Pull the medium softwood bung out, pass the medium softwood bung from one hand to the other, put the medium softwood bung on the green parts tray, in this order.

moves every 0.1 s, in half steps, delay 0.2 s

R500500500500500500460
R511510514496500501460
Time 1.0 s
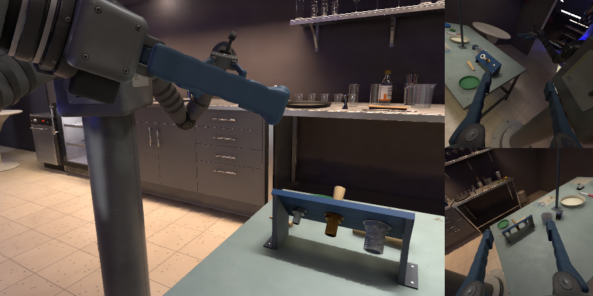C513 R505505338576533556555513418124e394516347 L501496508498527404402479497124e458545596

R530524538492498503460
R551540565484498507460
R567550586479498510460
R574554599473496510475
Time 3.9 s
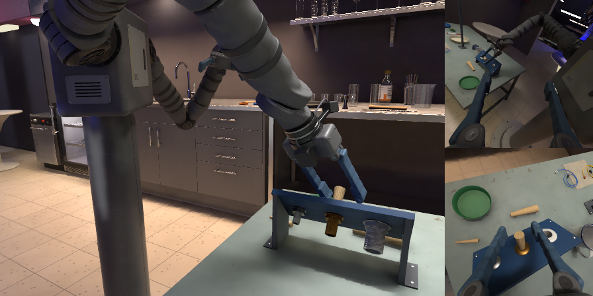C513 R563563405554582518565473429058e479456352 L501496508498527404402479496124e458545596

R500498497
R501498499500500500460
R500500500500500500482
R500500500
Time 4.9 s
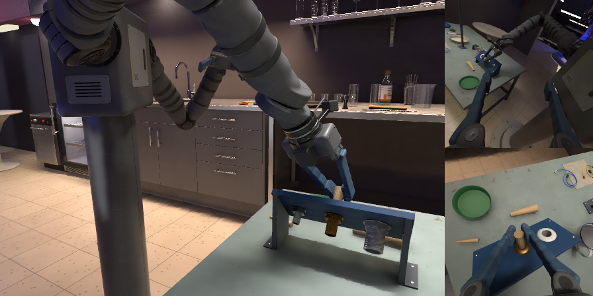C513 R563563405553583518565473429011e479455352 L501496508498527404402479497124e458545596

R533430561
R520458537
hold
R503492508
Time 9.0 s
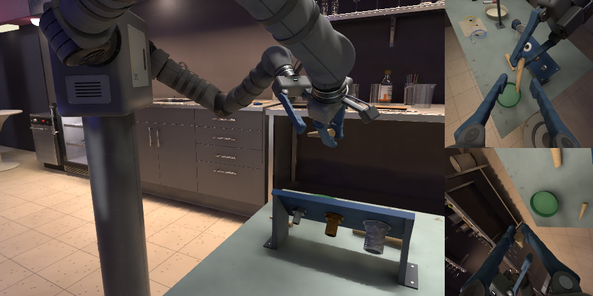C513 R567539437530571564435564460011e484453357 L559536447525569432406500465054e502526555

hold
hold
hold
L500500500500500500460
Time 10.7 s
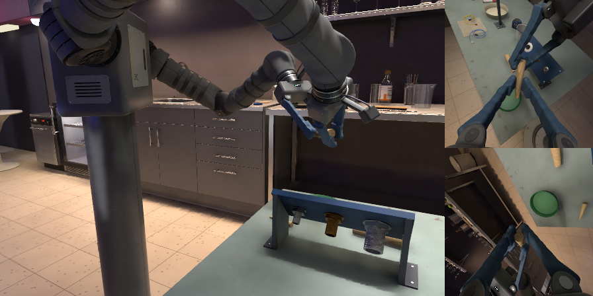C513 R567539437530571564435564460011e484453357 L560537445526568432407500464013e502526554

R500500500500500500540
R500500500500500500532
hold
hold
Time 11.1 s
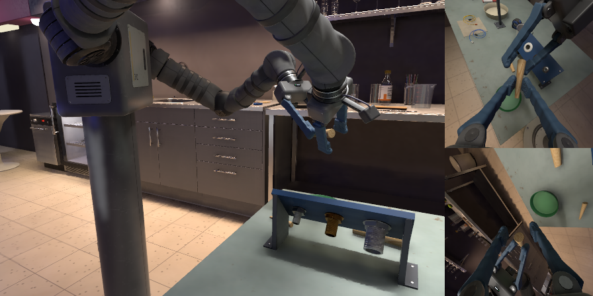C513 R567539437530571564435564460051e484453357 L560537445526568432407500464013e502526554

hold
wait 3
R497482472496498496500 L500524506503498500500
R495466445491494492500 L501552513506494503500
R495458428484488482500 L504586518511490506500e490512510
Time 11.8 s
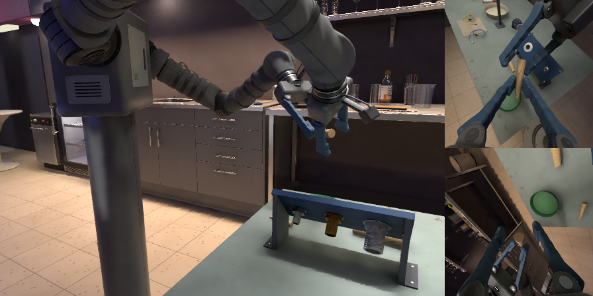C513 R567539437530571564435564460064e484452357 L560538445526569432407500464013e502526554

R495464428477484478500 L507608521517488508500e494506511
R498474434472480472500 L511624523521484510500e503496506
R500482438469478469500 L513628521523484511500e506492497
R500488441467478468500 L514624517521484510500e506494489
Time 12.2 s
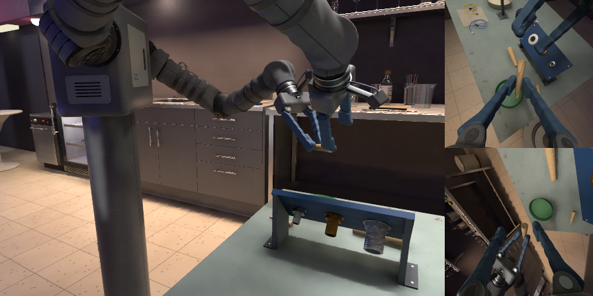C513 R566533426533573560444566450064e477448353 L561551448527574438409499460013e501528556

R500492441469478469500 L514614514520486508500e507490484
R498494439469478469500 L510598510516488507500e504496482
R498494436469478469500 L506580508513490504500
R500492435469480469500 L503552506
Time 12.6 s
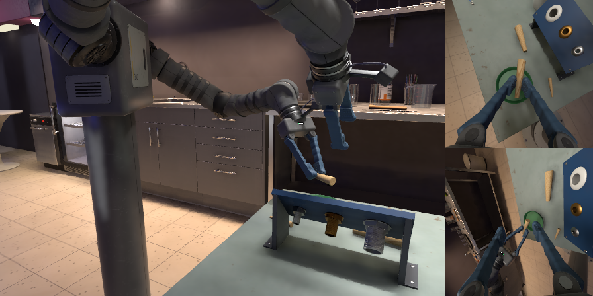C513 R566531416540576551463564432064e471445351 L563571450527582449412499452013e502526554

R498490436472482472500
R500492455480486480500
R500496475
R501500490496498496500
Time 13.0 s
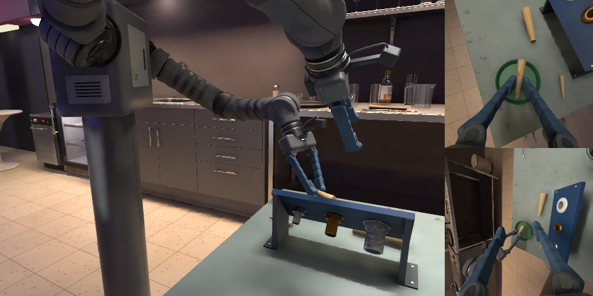C513 R566529405548577543482556419064e465443348 L564580451528584454414500449013e501527552

hold
R500500500
hold
hold
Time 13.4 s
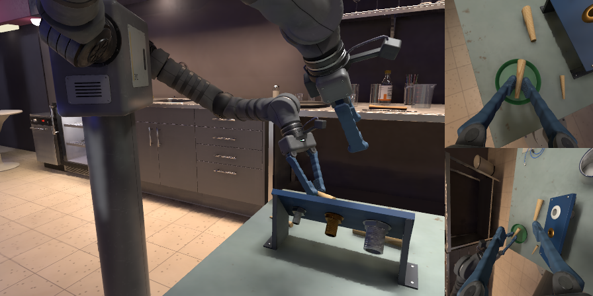C513 R566529403549577542486554417064e464443347 L563580451528584454414500449013e501527552

L500520500
L500536500501500501500
L497544500
L499536501
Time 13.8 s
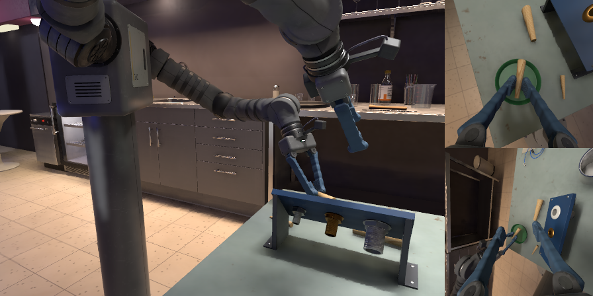C513 R566529403549577541485554417064e464443348 L563582451527584454414500449013e501528552

L499522501
hold
hold
hold
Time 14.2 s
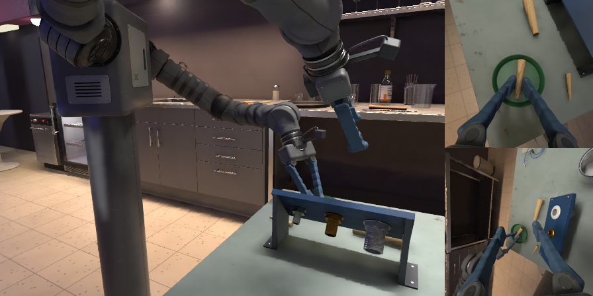C513 R566529403549577541485554417064e464443348 L563587451527585454414500449013e500530551

L500502500500500500523
hold
hold
hold
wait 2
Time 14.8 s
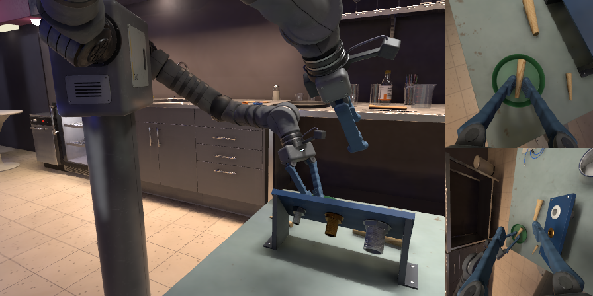C513 R566529403549577541485554417064e464443348 L563587451527585454414500449033e499530551

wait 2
L499474504500500500528
L496448507
L492418517
L483402526
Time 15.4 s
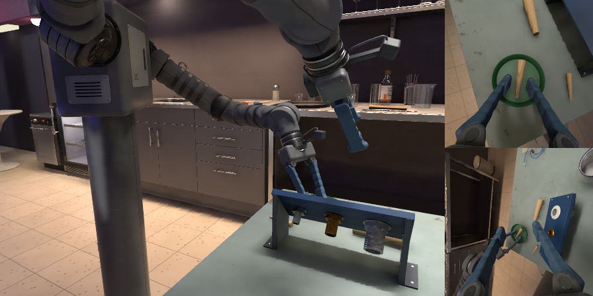C513 R566529403549577541485554417064e464443347 L563585451527585454414500449036e500529552

L479398535
L476400541
L476412538e510464547
L479424533
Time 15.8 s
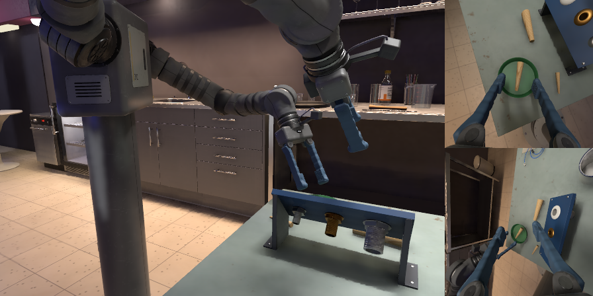C513 R566529403549577541485554417064e464443347 L561570456528584454414501448064e503522560

L487448521
hold
hold
hold
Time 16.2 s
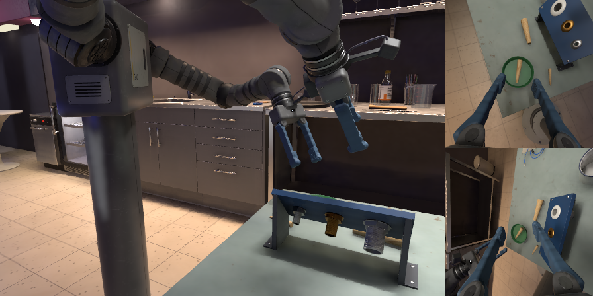C513 R566529403549577541485554417064e464443347 L558558461528584454414500449064e504518565

hold
hold
hold
hold
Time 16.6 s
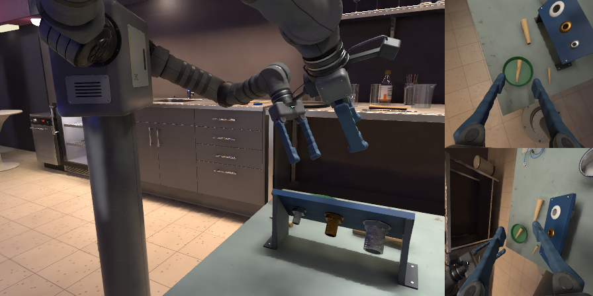C513 R566529403549577541485554417064e464443348 L557558461527585454414500449064e505518565

hold
hold
hold
hold
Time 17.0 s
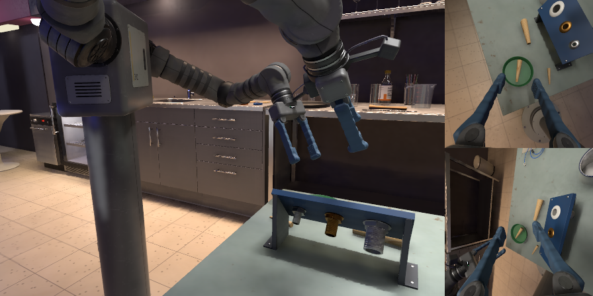C513 R566529403549577541485554417064e464443348 L557558461527585454414500449064e505518565

hold
hold
hold
hold
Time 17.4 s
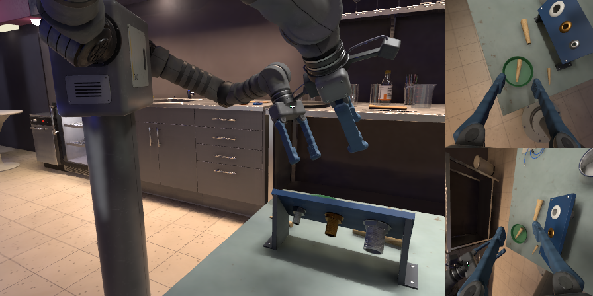C513 R566529403549577541485554417064e464443348 L557558461527585454414500449064e505518565

done
